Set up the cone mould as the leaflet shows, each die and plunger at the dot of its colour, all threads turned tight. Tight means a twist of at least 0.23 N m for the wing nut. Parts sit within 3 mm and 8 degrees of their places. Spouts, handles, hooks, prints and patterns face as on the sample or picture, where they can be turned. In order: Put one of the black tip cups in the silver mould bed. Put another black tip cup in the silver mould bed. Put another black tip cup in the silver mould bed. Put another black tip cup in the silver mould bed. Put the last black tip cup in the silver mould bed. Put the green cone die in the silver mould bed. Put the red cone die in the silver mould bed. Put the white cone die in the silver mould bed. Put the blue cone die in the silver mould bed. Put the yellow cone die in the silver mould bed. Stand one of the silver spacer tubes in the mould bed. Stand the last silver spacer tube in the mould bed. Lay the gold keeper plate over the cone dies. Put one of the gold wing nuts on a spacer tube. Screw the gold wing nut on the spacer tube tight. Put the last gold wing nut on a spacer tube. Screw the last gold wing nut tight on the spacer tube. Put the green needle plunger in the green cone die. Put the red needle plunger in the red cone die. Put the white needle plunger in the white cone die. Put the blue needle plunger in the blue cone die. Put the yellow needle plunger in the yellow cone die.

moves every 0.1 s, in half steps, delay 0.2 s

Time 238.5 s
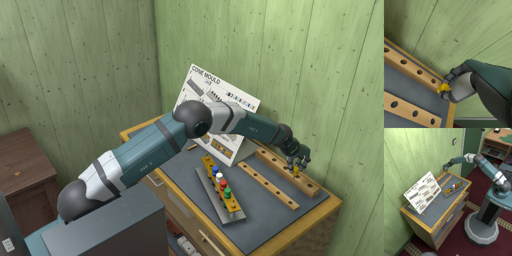C537 R586734499501600500586499551016t514530624i524561626m506561625e496634444

R386484523498486501500
R385486521498486501500
R385488521501486502500
R384488524501484502500
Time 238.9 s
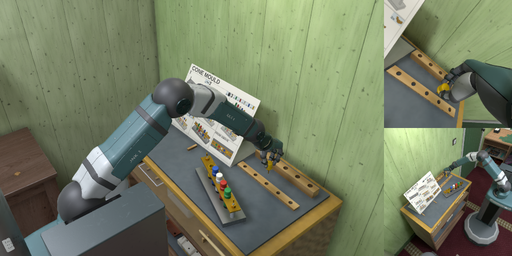C537 R563731503501600500581499559016t514530625i525561626m506561625e485620444

R384488524499482503500
R384490524499482503500
R386496523501482502500
R392498523500482500500
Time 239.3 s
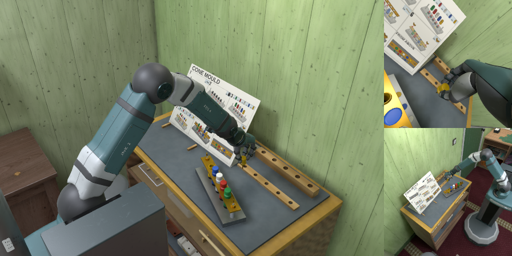C537 R539728507500600500574500568016t514530625i525561626m506561625e473611444

R412504519500484500500
R438508515499490503500
R467508508499496503500
hold
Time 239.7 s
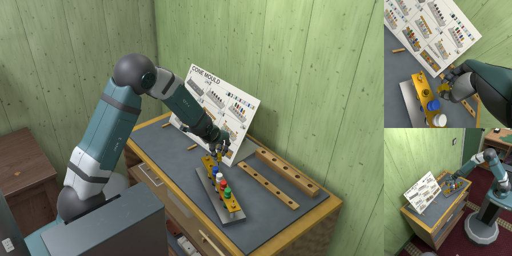C537 R520728510501600500565500576016t514530625i525561626m506561625e466608444

R497500503
R499500503500500500500
hold
R500504500503506503500
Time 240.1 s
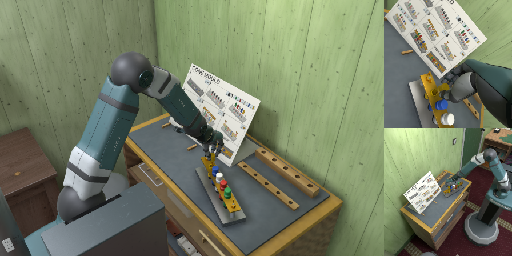C537 R517729511500600500564500576016t514530625i525561626m506561625e466608445

R500508500506512506500
R500510500
R502512499
R500512500
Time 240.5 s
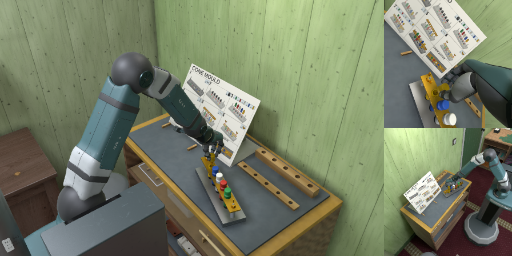C537 R517730511497600502568500573016t514530625i525561626m506561625e466608445

R500512500
R500512500
R500512500
R500512500
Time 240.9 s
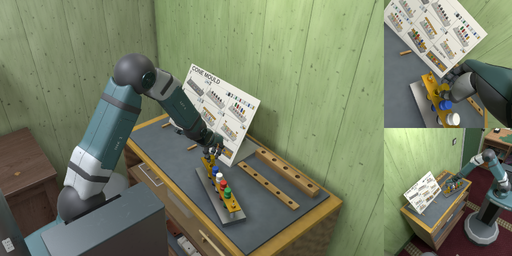C537 R517733511497600502568500573016t514530625i525561626m506561625e467610446

R500512500
R500512500
R500510500
R500510500
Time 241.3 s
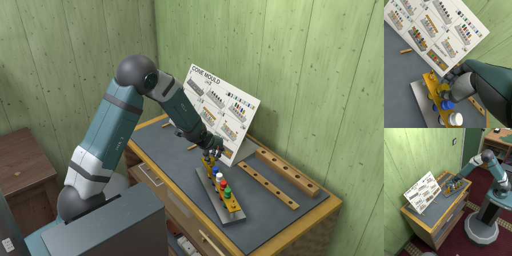C537 R517735511497600502568500573016t514530625i525561626m506561625e469611448

R500508500
hold
hold
hold
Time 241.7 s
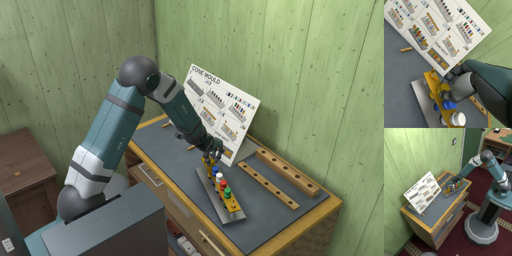C537 R517737511497600502568500573016t514530625i525561626m506561625e469612449

R500502500t502512497i498492498m500496499
Rt500502500i500499500m500499500
R500502500t500498500i500502500m500502500
Rt500497500i500504500m500504500
Rt500493499i500510499m500508499
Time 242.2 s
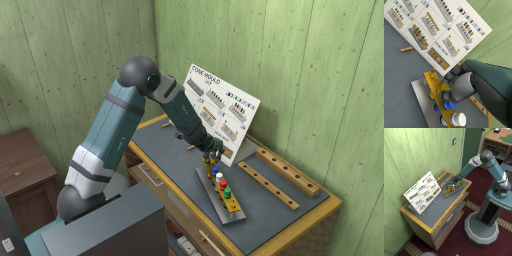C537 R517737511497600502568500573018t514529625i525562627m506562626e469612449

Rt501492500i499511499m500510500
R500492500t501495500i499507499m500506500
R500482500t501499500i499502500m500502500
R500462500i500499500
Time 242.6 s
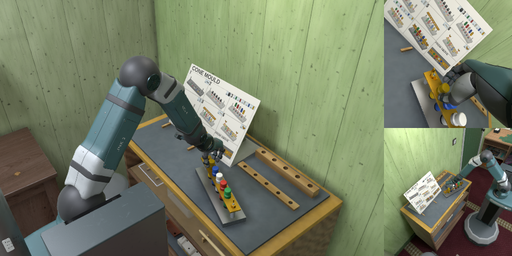C537 R517737511497600502568500573036t515522625i524572625m506572625e469612449

R499444498
R499428498
R500424500
R500434500
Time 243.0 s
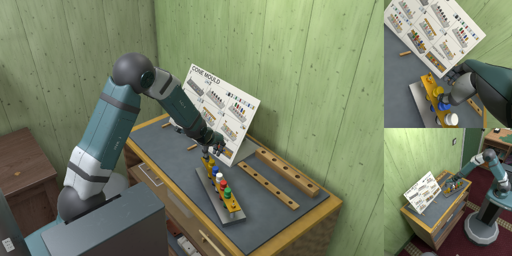C537 R517727511497600502568500573034t515522624i524571626m506572625e465607443

R500454500
R500476500
hold
hold
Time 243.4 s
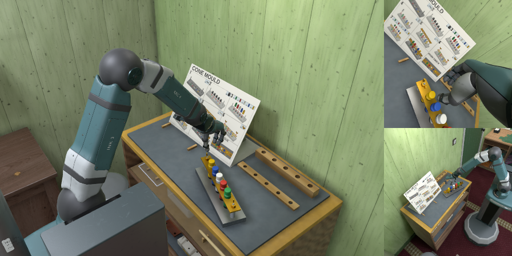C537 R517717511497600502568500573034t515522624i524571626m506572625e461602438

hold
hold
hold
hold
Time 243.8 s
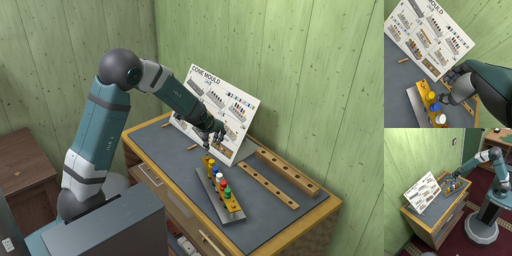C537 R517717511497600502568500573034t515522624i524571626m506572625e461602438

hold
hold
hold
hold
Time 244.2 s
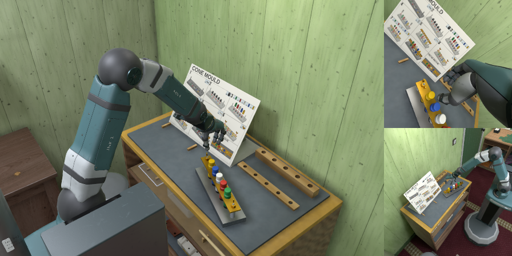C537 R517717511497600502568500573034t515522624i524571626m506572625e461602438

done
